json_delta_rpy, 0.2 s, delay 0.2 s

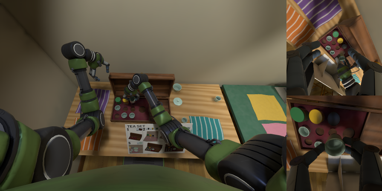R 509 111 190, 0 0 -100, 21 -98 0, 38, tips 0 -28 145, 12 27 146, -12 28 146. L 568 292 392, 0 -1 -100, 76 -64 1, 63, tips 0 41 146, 12 -39 146, -12 -40 146. Base. Head 3 60. Camera 101 5 963, 49 2 -87, 5 -100 0

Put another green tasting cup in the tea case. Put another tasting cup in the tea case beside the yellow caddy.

{"right": {"position": {"x": -7.7, "y": 22.8, "z": -16.1}, "rotation": {"roll": 0.2, "pitch": 0.4, "yaw": 6.3}, "grip": 0.18}, "left": {"grip": 0.51}}
